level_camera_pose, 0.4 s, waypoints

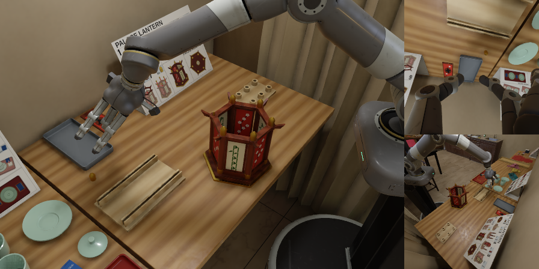R -240 735 822, -38 91 18, -49 -3 -87, 33, tips 0 -29 176, 30 124 157, 0 27 178, -30 125 157. Base. Camera 969, 1 69 72, 100 -2 0
R440684455462591518451497413033t500500500i500500500m500500500r500500500 B500500500

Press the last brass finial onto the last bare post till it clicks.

R417713447454588511470497405033m500499500
